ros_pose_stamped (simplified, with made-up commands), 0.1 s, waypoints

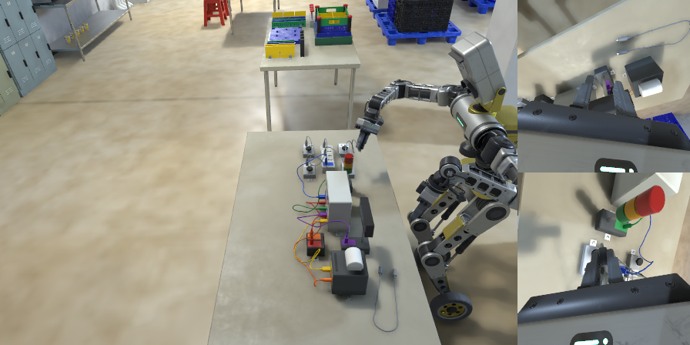R 498 -81 177, 34 45 -83, 76 38 52, 13. L 374 439 239, 33 0 -94, 55 82 19, 34. Base. Camera 785 1474 1208, 10 -79 -60, -99 -8 -7
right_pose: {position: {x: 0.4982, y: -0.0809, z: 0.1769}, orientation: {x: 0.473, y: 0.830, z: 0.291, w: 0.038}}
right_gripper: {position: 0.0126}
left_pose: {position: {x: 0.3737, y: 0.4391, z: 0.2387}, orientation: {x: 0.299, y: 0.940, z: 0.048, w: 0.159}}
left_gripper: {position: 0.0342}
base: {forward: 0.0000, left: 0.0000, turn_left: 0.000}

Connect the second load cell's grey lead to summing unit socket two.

right_pose: {position: {x: 0.5771, y: -0.1086, z: 0.1889}, orientation: {x: 0.278, y: 0.903, z: 0.222, w: 0.239}}
right_gripper: {position: 0.0000}
left_pose: {position: {x: 0.3745, y: 0.4384, z: 0.2377}, orientation: {x: 0.298, y: 0.940, z: 0.046, w: 0.161}}
base: {forward: 0.0001, left: 0.0000, turn_left: 0.000}
